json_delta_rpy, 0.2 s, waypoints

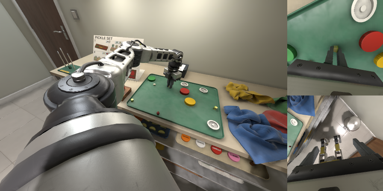R 372 -156 316, 0 0 -100, 0 -100 0, 110. L 503 497 20, 0 0 -100, 8 -100 0, 13. Base. Head 63 42. Camera 79 74 439, 34 66 -67, 89 -46 0

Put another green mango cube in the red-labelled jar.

{"left": {"position": {"x": 0.0, "y": 0.0, "z": 3.5}, "grip": 0.09}, "base": {"forward": -0.2, "left": 0.1, "turn_left": 0.0}, "head": {"pan": -0.1, "tilt": 0.0}}
